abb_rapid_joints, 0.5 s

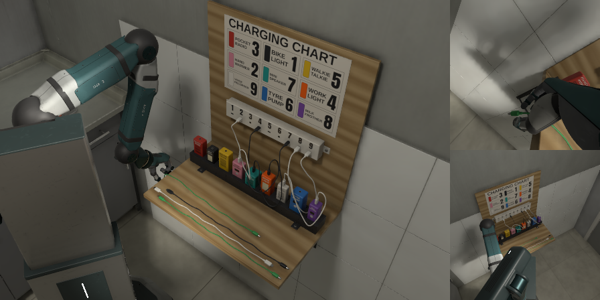R joints 70 68 135 -64 -14, 184 -327 818, -11 -12 -99, 51 -86 5, 12, tips 15 28 125, 15 66 125, 6 44 75. Torso joints 784. Base. Camera -968 -170 1989, 70 -24 -67, -32 -95 0
MoveAbsJ [70.3,67.8,135.1,-63.6,-13.8], vmax, fine, tool0;
g_MoveTo 12.2;
Set_thumb [14.8,27.8,124.7];
Set_index [15.4,65.8,125.4];
Set_middle [6.1,44.1,74.9];
Set_torso [784.3];
Set_base [0.0,0.0,0.0];

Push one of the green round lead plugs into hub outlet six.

MoveAbsJ [68.5,72.2,134.2,-71.0,-24.5], vmax, fine, tool0;
g_MoveTo 12.0;
Set_thumb [14.6,27.1,124.7];
Set_index [15.3,65.6,125.4];
Set_middle [6.1,43.2,74.1];
